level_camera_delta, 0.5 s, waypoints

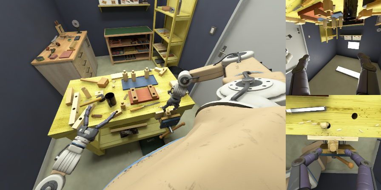R 204 616 402, -2 100 9, 97 0 23, 59, tips 0 -38 146, 0 38 147. L -225 443 280, 26 0 97, -97 0 26, 126, tips 0 74 146, 0 -74 147. Base. Head -40 48. Camera 1574, 0 74 67, 100 0 0

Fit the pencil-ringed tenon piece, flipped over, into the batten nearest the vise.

R498555500496500500491t500505500i500495499 L500500500t500500500i500499499 B500500500
